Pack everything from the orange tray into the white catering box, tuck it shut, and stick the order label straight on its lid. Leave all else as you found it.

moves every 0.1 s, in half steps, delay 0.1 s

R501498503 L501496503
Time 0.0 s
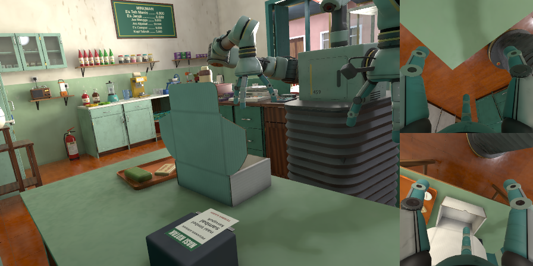C513 R539532485500600500552500414142t500418647i571541647m429541647e520486552 L589538380500600500448500585142t500582647i571459647m429459647e658490392

B502496502
B507487508
B514474517
B521462525
B527452531
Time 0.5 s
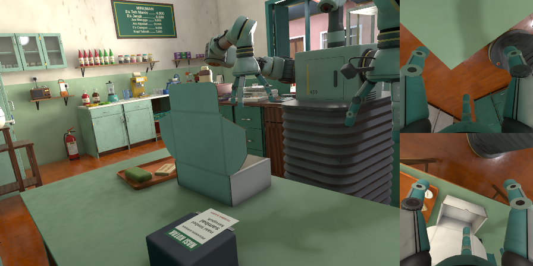C513 R535532485500600501554501416142t500418647i571541647m429541647e515486553 L589538381500600500445499584142t500582647i571459647m429459647e656490395

B531445534
B532443536
B531445535
B528451532
B523459527
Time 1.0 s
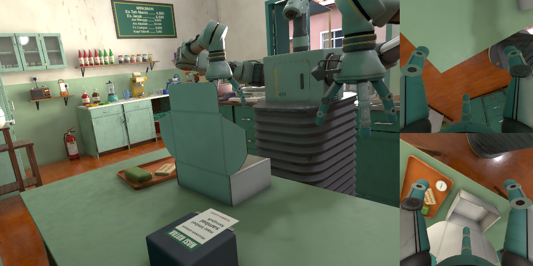C513 R512532488500600500564500423142t500418647i571541647m429541647e487486551 L577538391500600500436500577142t500582647i571459647m429459647e645490412

B516470520
B509483511
hold
hold
L507500499
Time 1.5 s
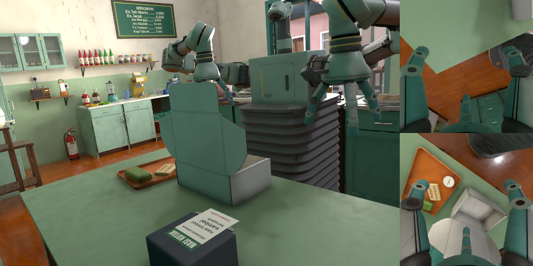C513 R503532488500600500568500426142t500418647i571541647m429541647e473486549 L574538395500600500432500573142t500582647i571459647m429459647e640490420

hold
hold
hold
hold
hold
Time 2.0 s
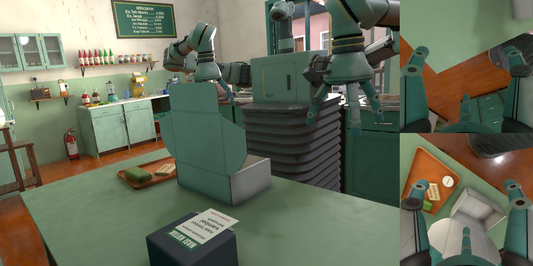C513 R504532488500600500568500426142t500418647i571541647m429541647e473486550 L574538394500600500432500573142t500582647i571459647m429459647e639490420

hold
hold
hold
hold
R487516505500506500500t500504500i497498500m503498500
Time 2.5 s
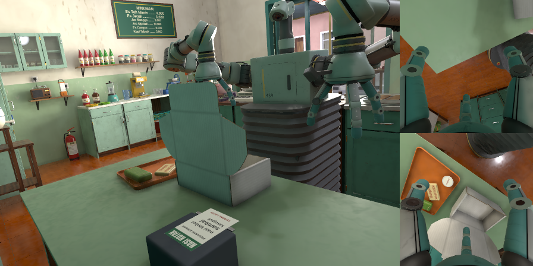C513 R504532488500600500568500426142t500418647i571541647m429541647e473486549 L575538394500600500432500573142t500582647i571459647m429459647e640490420

R475534507500512500500t500512500i490494500m510494500
R456560512500522500500i490494500m510494500
R445578514500528500500t500510499i491495499m509495499
R435590517500532500500t500507499i491495499m509495499
R433596516500534500500t500506500i490495500m510495500
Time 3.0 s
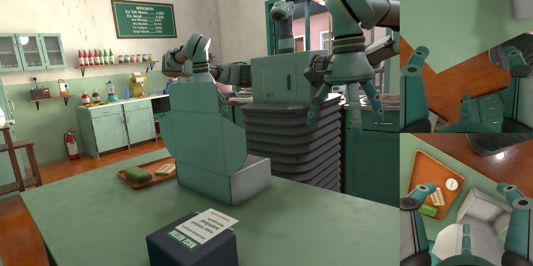C513 R497542489500600500558500419120t500432646i559534647m441534647e470492552 L575538394500600500432500573142t500582647i571459647m429459647e640490420

R432596518497534501500t500505500i489494500m511494500
R435594517497534501500t500506500i489494500m511494500
R449590514499526502500t500507500i490494500m510494500
R466582510500518500500t500508500i496497500m504497500
R484566507t500509500i497498500m503498500
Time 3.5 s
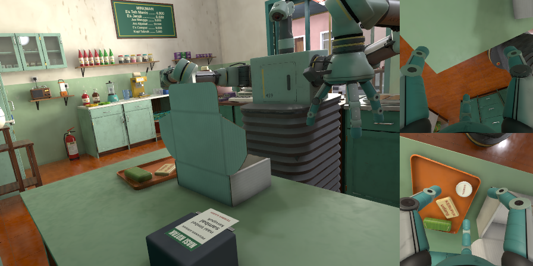C513 R484562491500600500539500408091t500441646i544526647m456526647e465506559 L574538394500600500432500573142t500582647i571459647m429459647e640490420

R494546504t500509500m502499500
R498524504t500500501i494497500m506497500
R501510503t500510499i482490497m518490497
Rt500503500i496498500m503498500
Rt500515498i489494498m511494498
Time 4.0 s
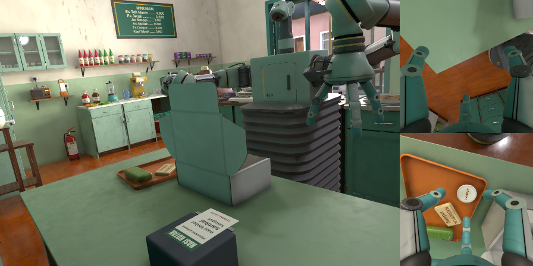C513 R483570492500600500536500407068t500452647i534520646m467520646e464513560 L575538394500600500432500573142t500582647i571459647m429459647e640490420

Rt500498500i510505501m490505501
hold
hold
hold
R500494504
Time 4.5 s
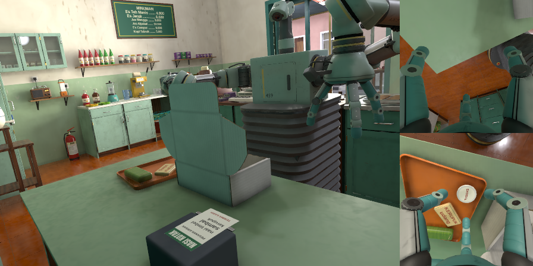C513 R483570492500600500536500407078t500452646i541523646m459523646e464513560 L575538394500600500432500573142t500582647i571459647m429459647e640490420

hold
hold
hold
hold
R499516502t500505500i496498500m504498500
R499536502
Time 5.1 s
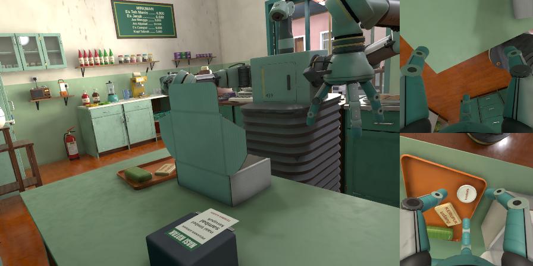C513 R483570492500600500536500407080t500452646i542524646m458524646e464513560 L575538394500600500432500573142t500582647i571459647m429459647e640490420

R500554500t500505500i496498500m504498500
R502560501t500505500i496498500m504498500
R500552500t500505500i496498500m504498500
R501542503t500505500i496498500m504498500
R501528503t500505500i496498500m504498500
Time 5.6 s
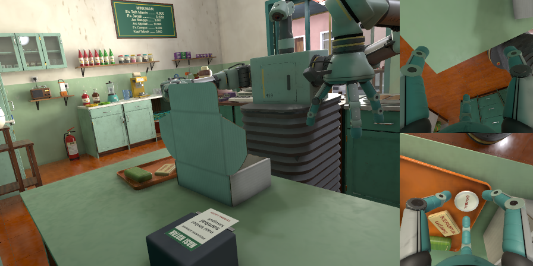C513 R483580492500600500536500407066t500460646i536521646m464521646e465519560 L574538394500600500432500573142t500582647i571459647m429459647e640490420

R501516503t500504500i496498500m504498500
R501508503t500505500i496498500m504498500
Rt500504500i496498500m504498500
Rt500504500i496498500m504498500
Rt500504500i496498500m504498500
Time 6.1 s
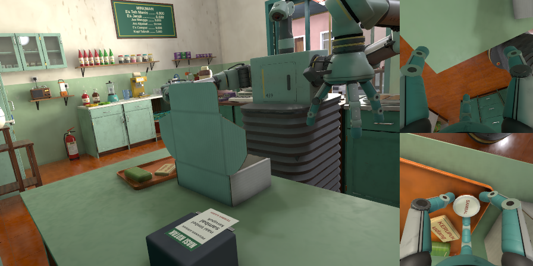C513 R483584492500600500536500407053t500467646i530518646m470518646e465522560 L575538394500600500432500573142t500582647i571459647m429459647e640490420

Rt500504500i496498500m504498500
Rt500504500i496498500m504498500
Rt500501500i498499500m502499500
Rt500504499i495496498m506496498
R499494502i494496498m506496498
R499486502t500506499i493496498m507496498
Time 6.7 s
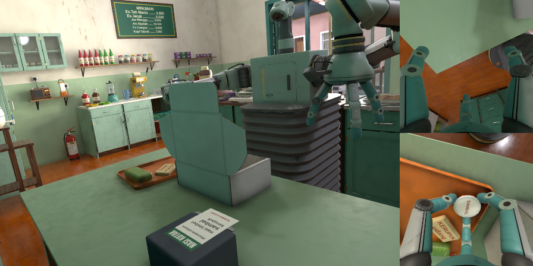C513 R483584492500600500536500407044t500471646i527516646m474516647e465522560 L575538394500600500432500573142t500582647i571459647m429459647e640490420

R499466502499502502500t500505498
R502432501
R503402497499498502500
R506382490500492500500t500504499
R517384475500488500500
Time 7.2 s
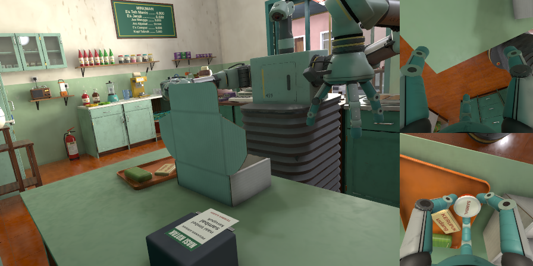C513 R483575491499600500536500407042t500473646i526515646m474515646e465516560 L574538394500600500432500573142t500582647i571459647m429459647e640490420

R529406449500484500500
R543436422500482500500
R551466402500482500500
R557486392500482500500
R559496388500484500500
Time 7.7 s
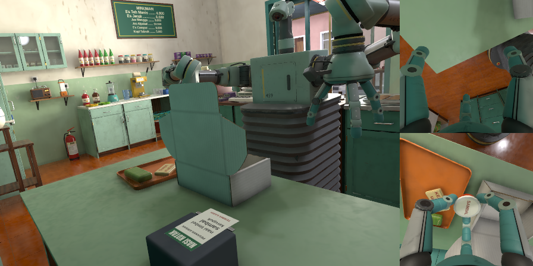C513 R489558480500600500546500411042t500472646i525515646m475515646e470504547 L575538394500600500432500573142t500582647i571459647m429459647e640490420

R561500389500484500500
R558500390500484500500
R558500390500482500500
R558498390497482501500
R557500394497482501500
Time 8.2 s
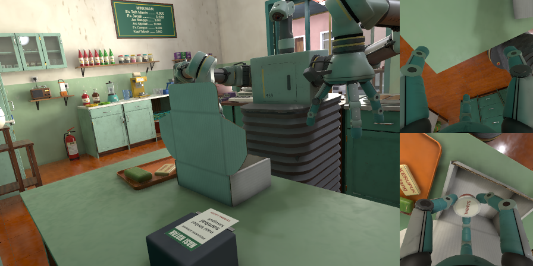C513 R501558456500600501556501417042t500472646i525515646m475515646e485503525 L575538394500600500432500573142t500582647i571459647m429459647e640490420

R553500403497484501500
R546500419497488501500
R533498440497492501500
R521496463497494501500
R511496483
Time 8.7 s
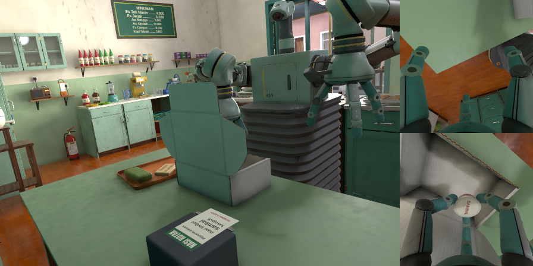C513 R511559436500600500565501424042t500473646i525515646m475515646e508503507 L575538394500600500432500573142t500582647i571459647m429459647e640490420

hold
hold
hold
hold
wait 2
R501498509
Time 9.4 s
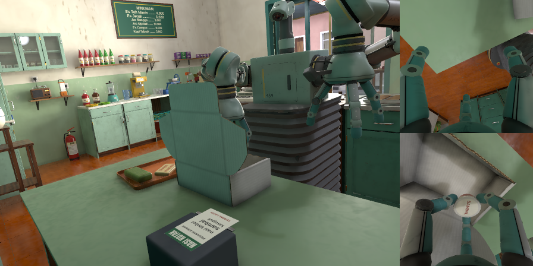C513 R513558433499600500566500425042t500472646i525515646m475515646e513503505 L575538394500600500432500573142t500582647i571459647m429459647e640490420

hold
hold
hold
R502538505501500498500
R502578505
